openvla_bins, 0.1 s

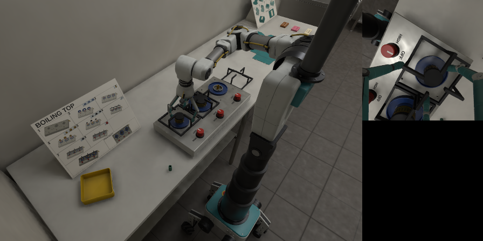R 16 -27 1132, -1 67 74, -76 -49 43, 102, tips 0 -53 199, 44 39 201, -46 39 202. Base. Camera 946, 1 -68 -73

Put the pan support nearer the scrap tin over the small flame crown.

128 129 129 128 128 128 127 128 128 128 128 128 128 128 128 128 128 128 128
